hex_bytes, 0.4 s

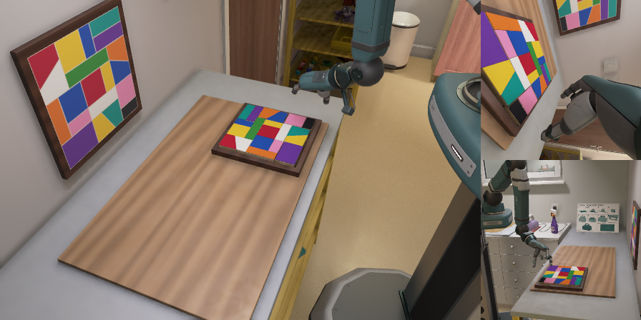R 202 613 968, 9 81 57, -93 -13 33, 53, tips 15 1 126, 15 94 126, 7 43 74. Base. Camera 746, 0 66 75, 100 0 0

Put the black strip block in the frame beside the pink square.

6EB8D87548008008004047FE7D27EA7FE8357F1800800800800800800
